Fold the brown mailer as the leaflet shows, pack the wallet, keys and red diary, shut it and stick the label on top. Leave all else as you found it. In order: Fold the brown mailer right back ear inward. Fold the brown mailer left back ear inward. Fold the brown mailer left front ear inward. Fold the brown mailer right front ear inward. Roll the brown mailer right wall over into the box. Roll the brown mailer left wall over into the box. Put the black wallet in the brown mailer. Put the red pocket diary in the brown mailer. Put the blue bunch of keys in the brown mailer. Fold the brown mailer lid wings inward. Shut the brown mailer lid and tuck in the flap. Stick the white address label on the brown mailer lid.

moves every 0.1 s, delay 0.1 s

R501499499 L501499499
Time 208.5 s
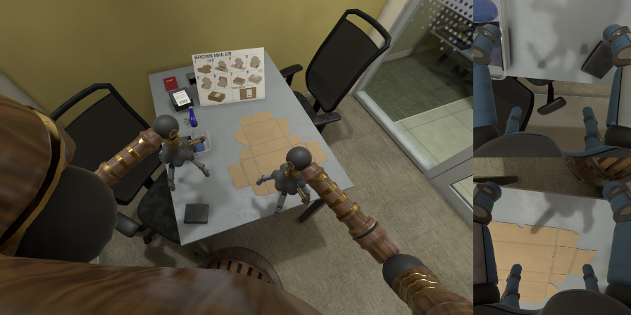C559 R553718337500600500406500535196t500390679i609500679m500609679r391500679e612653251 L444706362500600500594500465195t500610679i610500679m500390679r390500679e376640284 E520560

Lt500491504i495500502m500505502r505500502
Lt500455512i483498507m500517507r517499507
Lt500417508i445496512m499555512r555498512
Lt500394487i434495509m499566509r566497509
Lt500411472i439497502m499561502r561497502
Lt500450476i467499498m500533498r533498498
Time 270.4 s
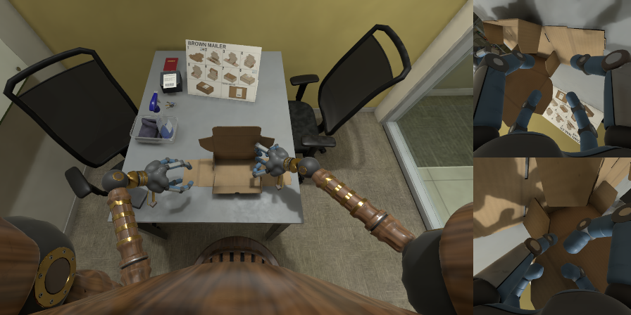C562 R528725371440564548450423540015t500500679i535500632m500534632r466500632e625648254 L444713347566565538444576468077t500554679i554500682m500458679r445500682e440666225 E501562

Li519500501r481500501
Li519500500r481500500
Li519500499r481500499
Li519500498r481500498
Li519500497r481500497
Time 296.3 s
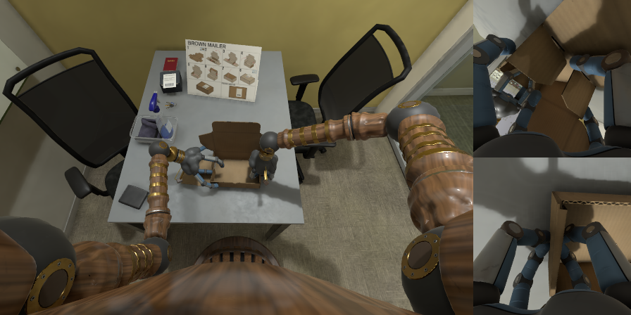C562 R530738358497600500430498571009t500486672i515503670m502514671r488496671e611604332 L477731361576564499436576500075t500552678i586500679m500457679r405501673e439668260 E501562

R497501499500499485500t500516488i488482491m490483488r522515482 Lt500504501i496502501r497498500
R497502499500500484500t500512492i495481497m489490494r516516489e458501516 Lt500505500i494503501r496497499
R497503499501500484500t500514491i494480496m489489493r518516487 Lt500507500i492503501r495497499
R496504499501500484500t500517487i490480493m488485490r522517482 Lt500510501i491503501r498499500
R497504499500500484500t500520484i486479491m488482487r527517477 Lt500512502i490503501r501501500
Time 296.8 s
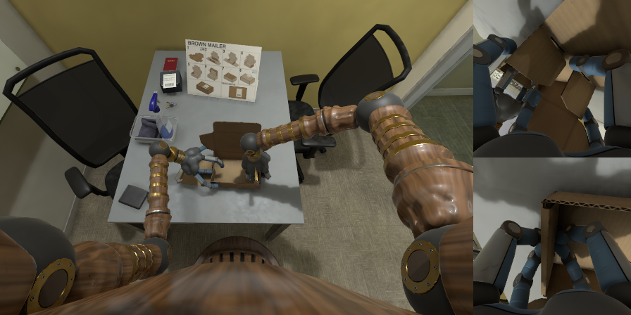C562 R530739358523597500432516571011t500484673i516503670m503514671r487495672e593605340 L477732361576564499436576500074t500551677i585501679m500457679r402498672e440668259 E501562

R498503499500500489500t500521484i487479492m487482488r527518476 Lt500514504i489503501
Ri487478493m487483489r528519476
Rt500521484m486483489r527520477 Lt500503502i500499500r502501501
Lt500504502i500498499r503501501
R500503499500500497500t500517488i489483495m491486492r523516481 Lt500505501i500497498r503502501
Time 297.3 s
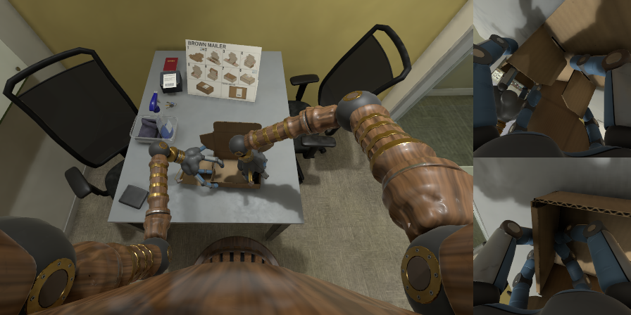C562 R530739358535594500434525571012t500483674i517502669m503514670r486494673e583606343 L477731361576565500435576500075t500552678i584502680m500457679r402500672e440668260 E501562

R499502499t500507496i496493499m496495498r509507494 Lt500509502i498498499r503502501
Rt500499500i500500501m500501500r499500500 Lt500512502i497499499r503501501
R500501498t500499500i501500500 Lt500515502i495501500r503500500
R500500498500500499500t500499500i502500500m500503501r498501500
R499499498t500498500i503499500m499503501r498501500
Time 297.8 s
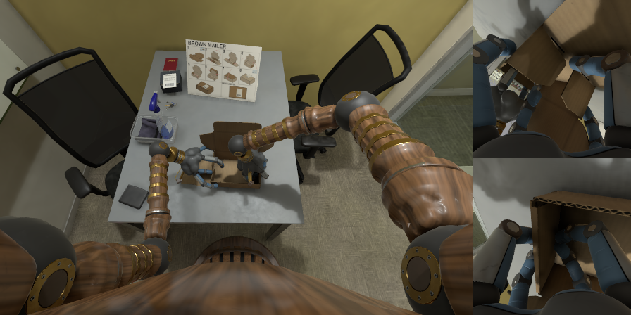C562 R530739358537593500435526571015t500481674i517503670m504515670r485493673e582607342 L477732361576565500435576500074t500551678i585500678m500457679r404501673e440668259 E501562

R499498499t500493501i507499502m499507502r493502501
Rt500488502i515498506m497514505r484505503
R500498500t500489503i515498507m498513506r483506505
R500497499500500501500t500493503i510498506m498510506r488504504
Rt500497502m499506504
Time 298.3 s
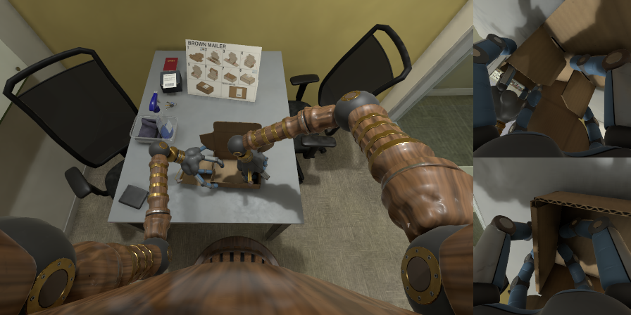C562 R530739358537593500435527571039t500469677i531501675m501528675r471497676e582606343 L477731361576565500435576500075t500552678i585501678m500457679r404501673e440668259 E501562

R500498500t500498501i500499502m499504502r498501501
R500498500i499500501
hold
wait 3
R501500499
R502500499
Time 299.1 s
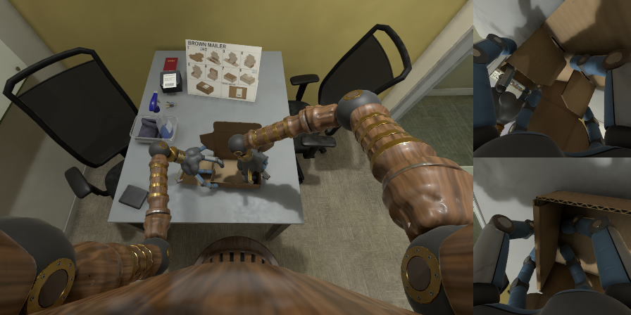C562 R530738358536593499434526571049t500465679i534500679m500534679r466500678e583606343 L477731361576565500435576500075t500552678i585501678m500457679r404501673e440668259 E501562

Ri501500500
hold
hold
R501497500500500507500e517494499
R503495500500500514500
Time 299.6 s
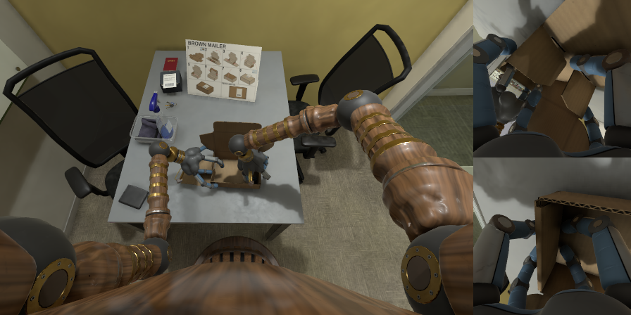C562 R530738358535594499434525571049t500465679i535500679m500534679r466500678e583606343 L477731361576565500435576500075t500552678i585501678m500457679r404501673e440668259 E501562

R505494499500500516500
R504493498500500516500
R502483499500500513500
R501473500500500509500e528482496
R503467500500500506500e523478499
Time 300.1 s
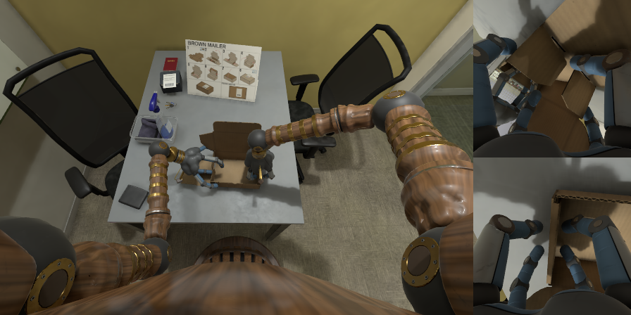C562 R530732358509600500430507571049t500465679i535500679m500534679r466500678e604602338 L476731361576565500435576500075t500552678i585501678m500457679r404502673e439668259 E501562

R506466499500500504500e524478498
R516468498500500503500e527477495
R525474497
R519485497
R506495498
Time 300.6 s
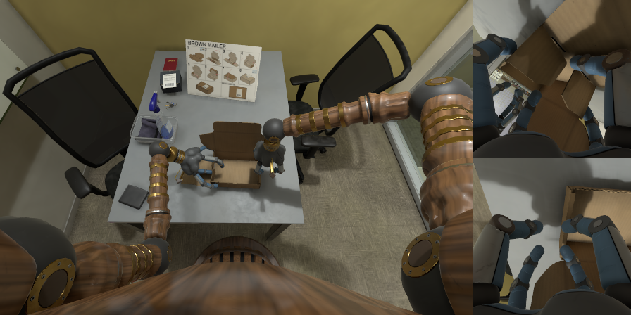C562 R538716357504600501429502571049t500465679i535500679m500534679r465500678e619589335 L477731361576565500435576500075t500552678i585501678m500457679r404502673e439668260 E501562

hold
hold
hold
hold
Rt500503501i499500501m500500501r500500501
Rt500517500i499501505m500499505r503501504
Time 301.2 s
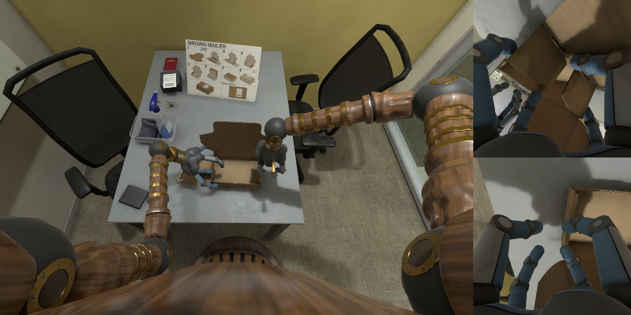C562 R539715357504600500429502571049t500465679i535500679m500534679r466500678e620588335 L477731361576565500435576500075t500552678i585501678m500457679r404502673e439668259 E501562

Rt500541494i497503507m499498508r496502510
Rt500554483i496504508m499500509r497503510
Rt500542482i502504507m499497505r504503505
Rt500524486i497502503m500496502r507502501
Rt500509493i496501500m500496500
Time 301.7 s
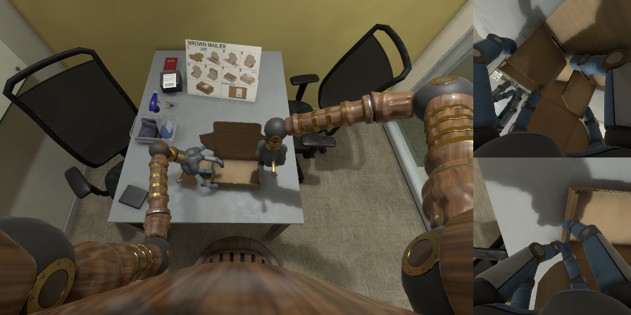C562 R539715357504600500429502571000t500520666i536504689m499536689r462503690e620588335 L477731361576565500435576500075t500552678i585501678m500457679r404502673e439668259 E501562

Rt500501499i495500498m500497499r504500499
Rt500497502i492499490m500486489r509499491
Rt500485511i492497472m501493471r505497470
Rt500480513i500496452m501502452r500497452
Rt500481513i511496455m501504455r488498455
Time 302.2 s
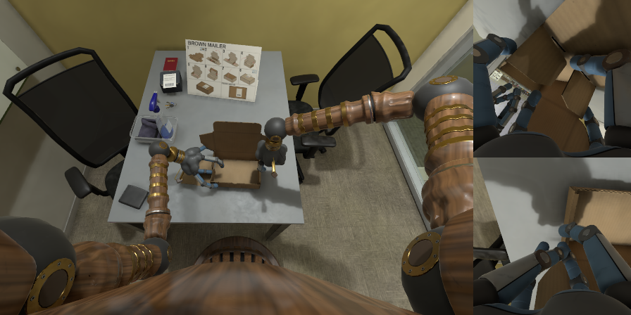C562 R539715357504600500429502571000t500525663i522504677m499529681r478502677e620588335 L477731361576565500435576500075t500552678i585501678m500457679r404502673e439668259 E501562

Rt500482511i513498477m500499464r487499474
Rt500490505i508499494m500504490
Ri505500497m500503496r496500498
Ri503500496m500501497
R499507497500501500500t500499501
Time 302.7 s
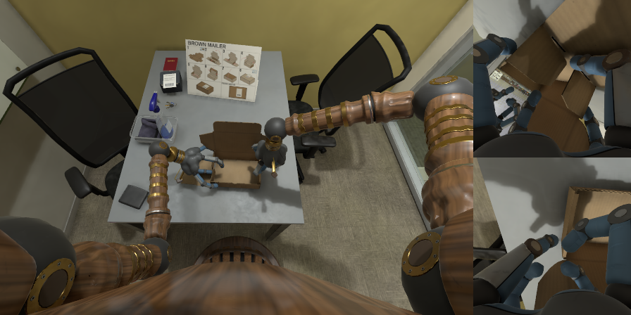C562 R539715357504600500429502571013t500501678i532500635m500534635r466500633e620588335 L477731361576565500435576500075t500552678i585501678m500457679r404502673e439668259 E501562

R498520494500503500500
R497530492500504500500
R496533491500504500500e490524496
R497528492500503500500
R499519495
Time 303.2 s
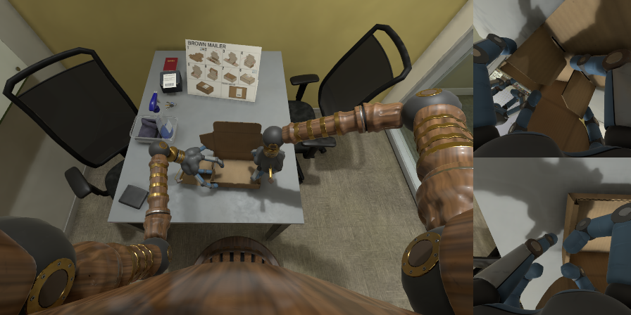C562 R538727354504600500433503574015t500500679i534500632m500534632r466500633e617597333 L477731361576565500435576500075t500553678i585501678m500457679r404502673e439668260 E501562

R499512498
R499509498
R500510498
R501512498i500500502
R501513499500501503500
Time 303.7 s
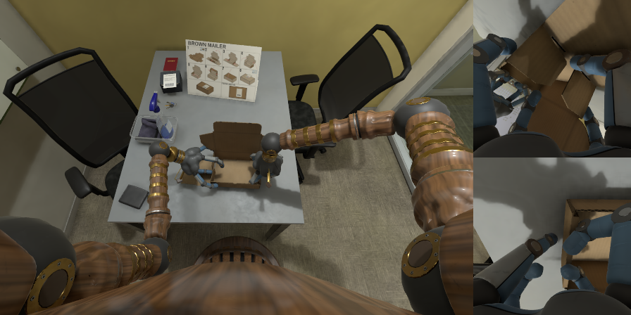C562 R537733354503600500434502575014t500500679i534500629m500534629r466500633e616602332 L477731361576565500435576500075t500552678i585501678m500457679r404502673e439668260 E501562

R499511499500501510500i500500503m501501503
R497509499501500515500m500501506e522508481
R495508499501500517500i501500504
R496506499501500513500i501500505m500501505 Lt500503502i499500502r498498500
R498504499500500506500i501500506m500502505 Lt500504502i498500503r496497500
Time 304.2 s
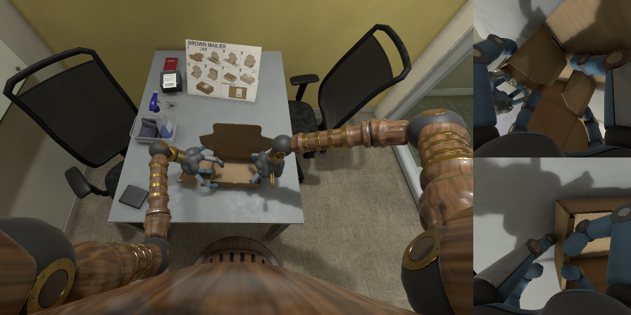C562 R533735354481598501436486575014t500500679i533500629m500533629r466500633e625604324 L477731361576565500435576500075t500552678i584501678m500457679r405501673e439668260 E501562

Ri502500506m499502506 Lt500506503i497499503r496497500
Ri502500506m499502506 Lt500509503r499500500
Ri502500506 Lt500512503r501501500
Rt500502499i502500506 Lt500514502i496500499
Rm498503505 Lt500517501i506500501r506501505
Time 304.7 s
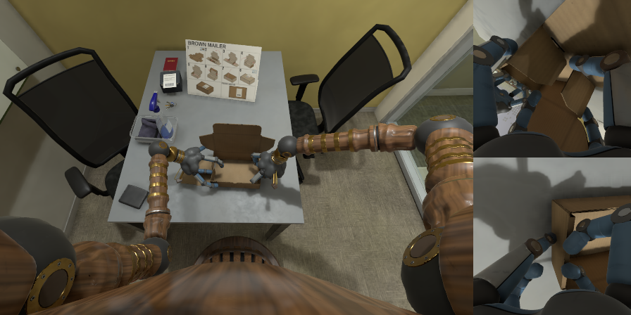C562 R533735354475597502437482575016t500499680i534500631m501534632r466500633e628605321 L476731361576565500435576500074t500551679i584500681m500457679r402499673e439668260 E501562

Ri502499506 Lt500518500i501499502r506501505
Rt500503498 Lt500519500i498499503r506501505
Ri503499506 Li503500501r507500504
Lt500518503i507500500r507499504
Lt500516504i510500499r507498504
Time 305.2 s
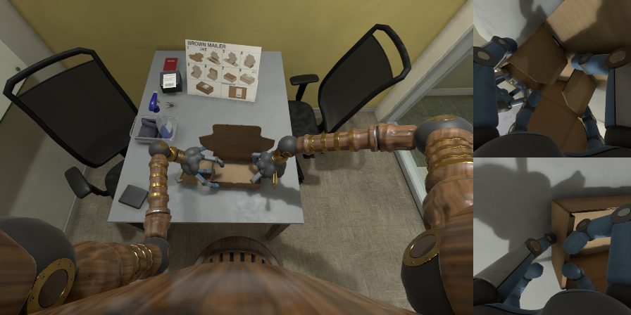C562 R533735354475597502437482575016t500499679i534500632m501534632r466500633e628605321 L477731361577564500436577500078t500555677i587500683m500457679r407501678e439668260 E501562

Rm498502505 Lt500513505i508500499r507497504
Rt500504498
Rm497502504
Ri504499505
hold
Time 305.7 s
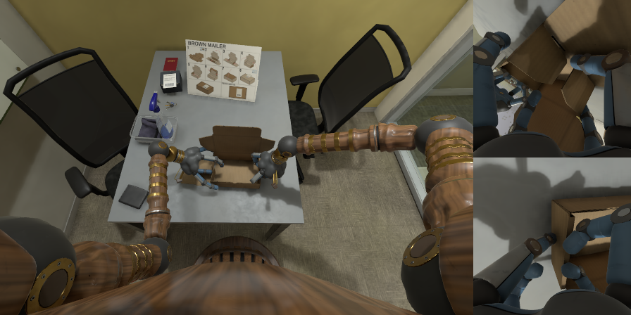C562 R533735354475597502437482575016t500499679i534500632m500534632r466500633e628605321 L476731362576565500435576499076t500553679i597500682m500457679r410499682e439668260 E501562

Ri504498505
Rt500505497
L496502499
L481495501500504499500
L464488503500505500500
L455484504497501501500t500497499i505500500r485502497
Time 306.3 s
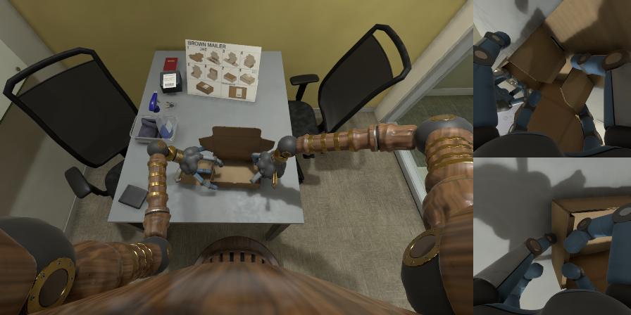C562 R533735354475597502437482575016t500499679i535500633m500535632r466500633e628605321 L473730362577564499436577501080t500557680i597500682m500457679r411498683e439668262 E501562

Rt500505497i502498505m497502504 L454484503493497502500t500485495r481503496
L457487502490493502500t500489497i508500498r485502497
Rt500506497i501499504 L462490500488489503500t500499499i507500497r491500498
L464492499487488504500t500503501r494500499
L465492500487488504500i504500498
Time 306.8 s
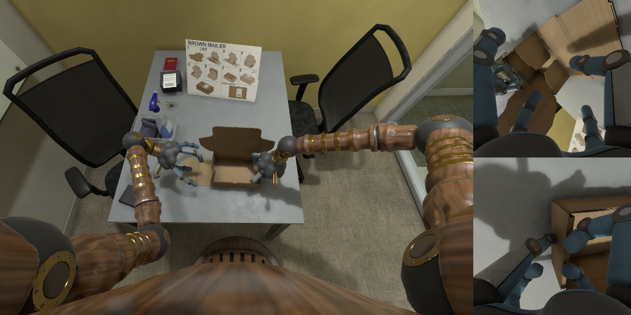C562 R533735354475597502437482575016t500499679i535500632m500534632r466500633e628605321 L451723363575566496434573485075t500552678i606500680m500457679r395500680e437666269 E501562

L465492501486487504500t500501501
Ri501498504 L467493500487488504500
Rm497501503 L474494499490491503500
L481495500493493503500
L485496500494495502500e491498505
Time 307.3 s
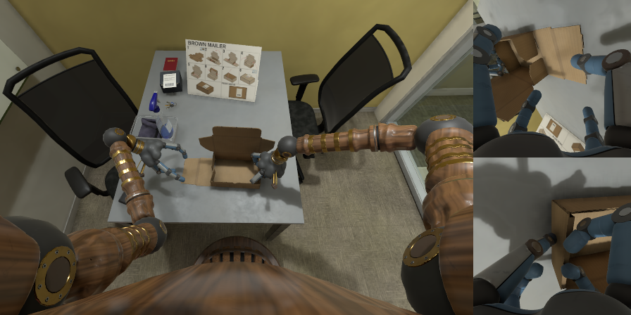C562 R533735354475597502437482575016t500500679i535500632m500535632r466500633e628605321 L433719364571571497436562454077t500555679i609500679m500457679r390500679e434665275 E501562

Rt500506496m498501503 L485497500494495502500e486498503
L483497500494494502500e484498502
L483496500494494502500e484497501
L483496499494494502500e483497501
L484496499494494502500e483497501
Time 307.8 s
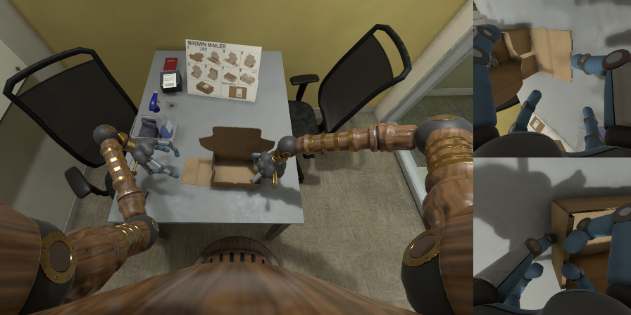C562 R533735354475597502437483575016t500499679i535500632m500535632r466500633e628605321 L425718364568573496440553440078t500555679i609500679m500457679r390500679e427664276 E501562

Ri500498503 L488498499495495501500e487498501
Rt500507496
L499499500500500500500
hold
hold
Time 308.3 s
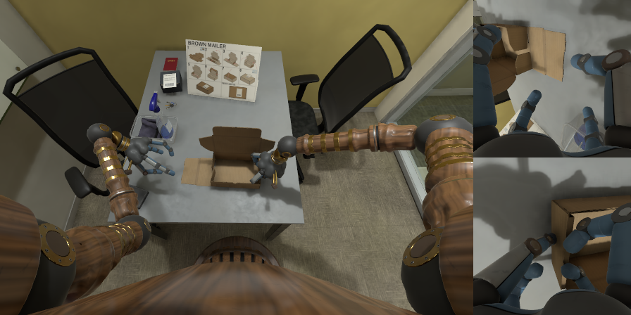C562 R533735354475597502437483575016t500499679i535500632m500534632r466500633e628605321 L420717364567574495443547433078t500555679i609500679m500457679r390500679e423663276 E501562

hold
Lt500484500i496500500m500508501r503500500
Ri500499503 Lt500490504i481500505r519500505
Lt500490504i481500505m500508501r519500505
Lt500489503i481500504m500508501r519500504
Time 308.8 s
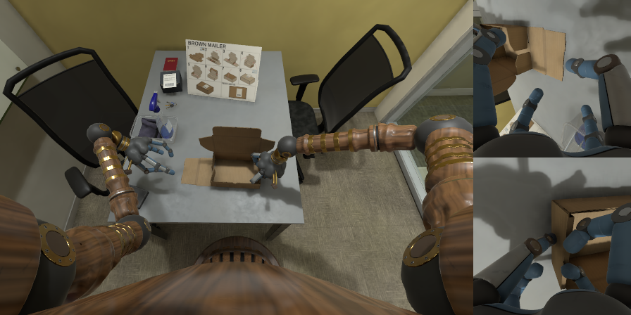C562 R533735354475597502437483575016t500499679i535500632m500534632r466500633e628605321 L420717364567574495443548433061t500544682i599500681m500464680r401500681e422663276 E501562

Rt500508496 Lt500487501i481500503m500508501r519500503
Rm498500503 Lt500483498i483500502m500508500r518500502
Lt500481495i485500502m500508500r516500502
Lt500485496i486500502m500508500r515500502
Rt500507496m499500503 Li487500501m500509499r514500501
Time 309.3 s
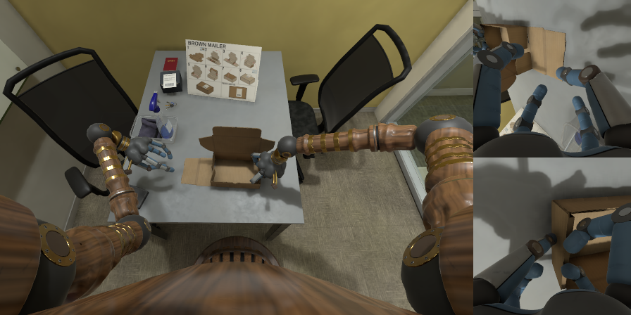C562 R533735354476597502437483575015t500500679i535500632m500535632r466500633e628605321 L420717364567574495443548433025t500520680i572500686m500475681r428500686e422663276 E501562

Rt500506496 Li486500500m500509497r515500500
Li486500500m500507498r515500500
Rt500507496 Li487500500r514500500
Li503500498r498500498
Ri499499503 Li482500497r516500497
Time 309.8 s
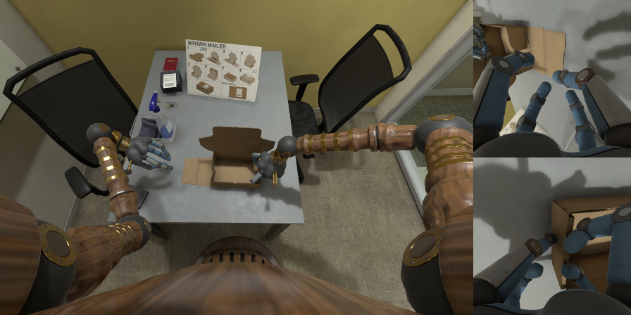C562 R533735354476597502437483575015t500500679i535500632m500535632r466500633e628605321 L420717364567574495443548433010t500515679i552500686m500485679r449500687e422663276 E501562

Li488500500r513500499
Li490500501r510500500
Rt500507495 Li489500499r511500499
Li486500498r513500498
Li486500497r513500498
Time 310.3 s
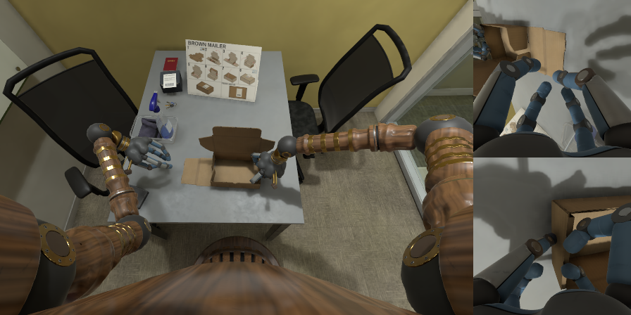C562 R533735354476597502437483575015t500500679i535500632m500535632r466500633e628605321 L420717364567574495443548433010t500515679i538500685m500485679r464500685e422663276 E501562

Ri499499502 Li486500497r513500497
Rm499500503 Li486500496r514500496
Rt500508495 Li488500496r511500496
hold
Rt500509495
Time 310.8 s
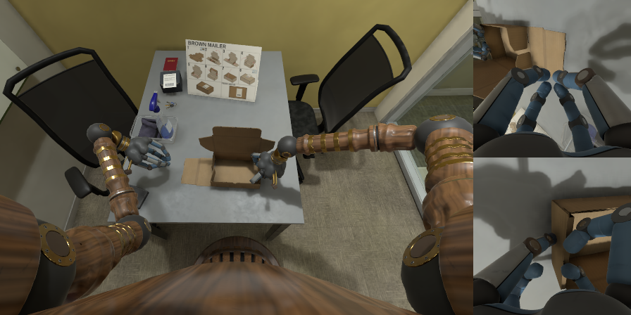C562 R533735354475597502437483575016t500499679i535500632m500534632r466500633e628605321 L420717364567574495443548433010t500515679i517500680m500485679r484500680e422663276 E501562

hold
L500501499
R500505499500500501500 L500507499
R500506499500500503500 L500514499
R501506499500500504500 L500516500
R501506499500500504500m499499503 L500516500
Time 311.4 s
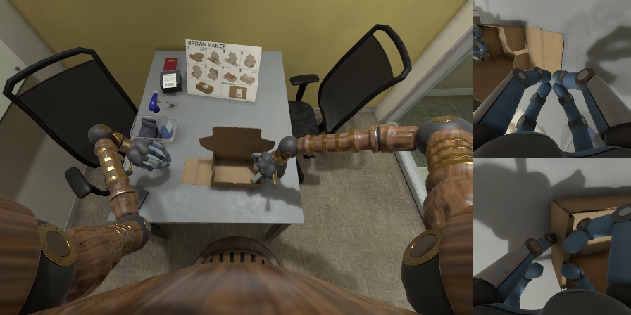C562 R533735354473596502437481575016t500500679i535500632m500535632r466500633e629605320 L420720364567574495443548433010t500515679i515500679m500485679r485500679e422663276 E501562

R501506499500500504500 L500517500
R501506499500500504500i498498502 L500516499
R502506499500500504500 L500509499500500501500
R501506499500500504500
hold
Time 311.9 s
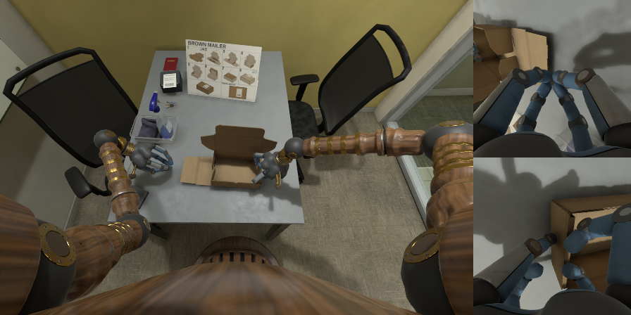C562 R534735354466594502439476575016t500500679i535500632m501535632r466500633e632605316 L420728364567574495443547433010t500515679i515500679m500485679r485500679e422663277 E501562

R500505499m498498503
hold
hold
Rt500509495 L504510499500500498500
Rm498498502 L509520498500500497500
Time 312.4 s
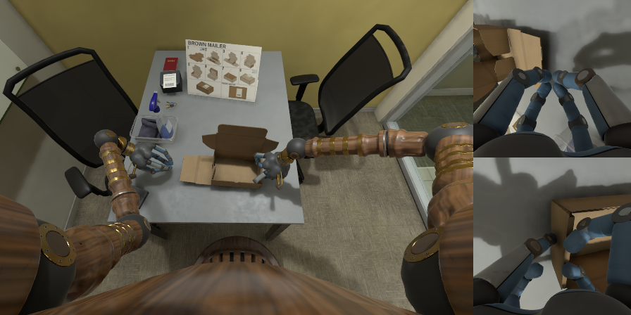C562 R534735354464593503439475575016t500500679i535500632m500535632r466500633e633605316 L420728364567574495442547433010t500515679i515500679m500485679r485500679e422663277 E501562

Ri497498501 L510523498500500497500
L509520498500499497500
L505512499
Ri498499501 L502504499
Rm498499502
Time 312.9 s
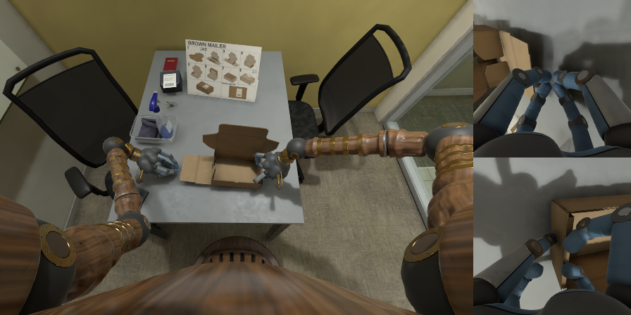C562 R534735354464593503439475575015t500500679i534500632m500534632r466500633e633605316 L424738363571571495445550433010t500515679i515500679m500485679r485500679e422663278 E501562

hold
L501499499t500502500i502500500m500498500r498500500
L509499499t500508500i508500500m500492500r492500500
L518498499t500513500i513500500m500487500r487500500
L522491498t500516500i517500500m500483500r483500500
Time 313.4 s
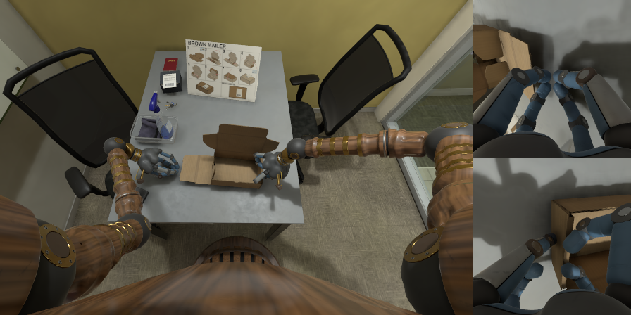C562 R534735354464593503439475575015t500500679i534500632m500534632r466500633e633605316 L426738363570571495445550433015t500518679i517500679m500483679r483500679e423663277 E501562

L522481498500500499500t500515499i518499500m500483500r484500500
Rm498499502 L528476495500501497500i524497504m502481502
Ri498499501 L531473493500500495500t500505500i522498504m501483502
R498505498500500498500m498499501 L533474493500500494500i516499503m501489501
R498505498500500496500 L536478494500500495500i510499502m500495501
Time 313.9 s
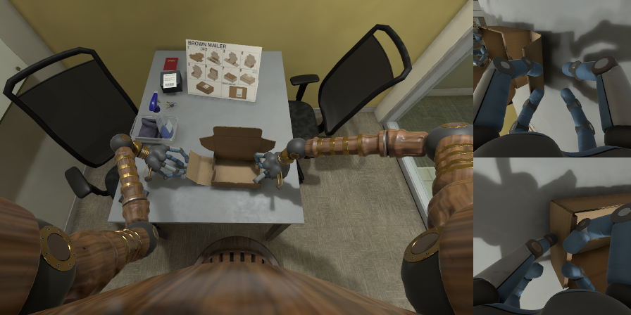C562 R534735354464593503439475575015t500500679i534500632m500535633r466500633e633605316 L439728362573569495447551433056t500537678i538500678m500462678r463500679e429666270 E501562

R497505499499500496500t500508495 L539485495500500496500m500503500
R497504499499500496500i499498501 L540491496500500497500i502499501m500505500
R497504499500500495500t500507495 L539497497i500499501
R496504499500500495500i500499502 L536503498i498500501
R496504499499500495500m499499502 L529510498500500497500i496500501m500501500
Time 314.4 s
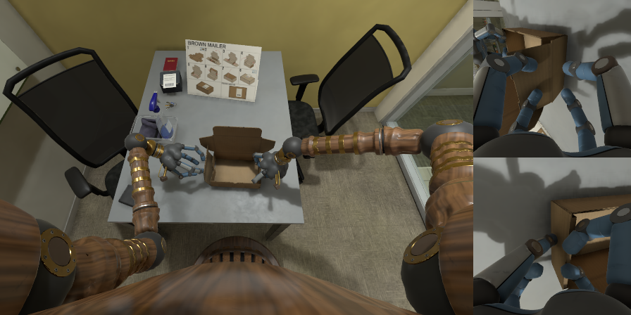C562 R534735354470595502438479575014t500501678i533500631m499534631r466500633e631605318 L459720359576565495449554433057t500538679i545499679m500461679r463500679e435667263 E501562

R496504499499500495500 L520517498500500494500i496500500
Ri501500503m500499503 L510520499500500492500i496500500
Ri502500504m501500504 L505519499500500493500i495502500
Rt500507496 L504514498500499502500i495502499m498502500
Ri502501504 L505507498501499512500i494503499m496503500
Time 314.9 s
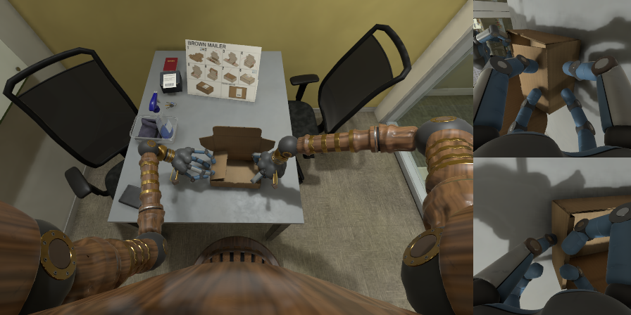C562 R534735354475597502437482576013t500501678i533499631m498533630r466500633e628605320 L469728359582556494455558433058t500538679i543498680m503460679r463500679e436667264 E501562

Ri502501504m502501505 L507502499501500518500i494503498
Rt500507496i503501504m502502505 L507500499501500520500i494503499m496503500
L507501499501500520500i495503498
Rt500506497i502500504m501502505 L506502499502500520500m496503499
Ri502500504 L505505499501500520500m496503499
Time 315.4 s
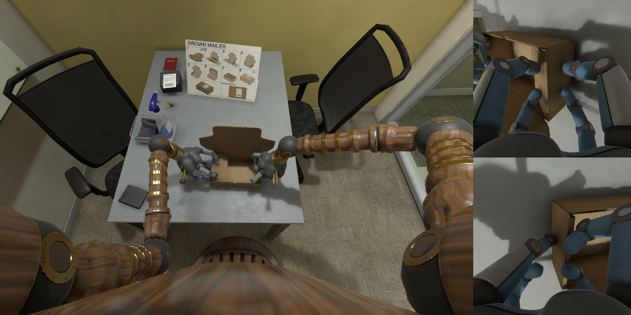C562 R533735354475597502437482576013t500501678i534500632m500533631r466500633e628605320 L472729359563577495440545433057t500538679i538499679m501461679r463500679e439668259 E501562

Rt500505497 L503507499501500520500i497503499
Rm500502505 L503508499502500520500
Rt500504497 L503508499502500520500i498503500
L502508499501500520500m499502500
Rt500503498 L502508500501500520500i499502500m500502500
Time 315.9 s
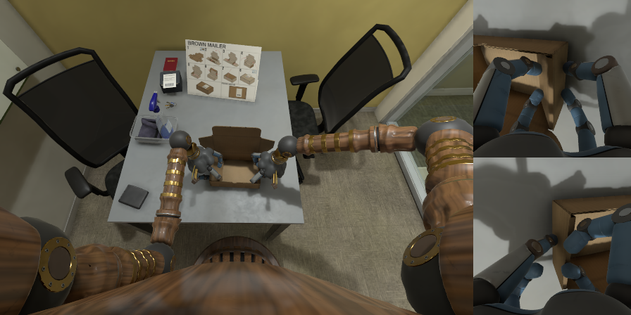C562 R533735354475597502437482576013t500502678i535501632m501534632r466500633e628605320 L474734358529596498427520434055t500538679i536501678m498463679r463500679e442668256 E501562

Ri501499503 L503508500502499520500i500501500
Rm499502505 L503507500502500519500m501500500
Rt500502499 L501504499501500512500i501501500
L499501499i501500500
Ri501498503 Lm501499500
